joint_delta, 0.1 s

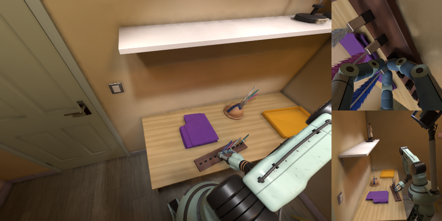R joints 84 64 134 -71 -57 -142, 178 -281 50, 73 0 -68, -34 87 -37, 8, tips 0 -12 146, 8 5 147, -12 8 146. Torso joints 304. Base. Camera 42 179 834, 60 -26 -76, -40 -92 0

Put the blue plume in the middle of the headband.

R491484509510517503492t500508496i490494493m510493495 B500500500
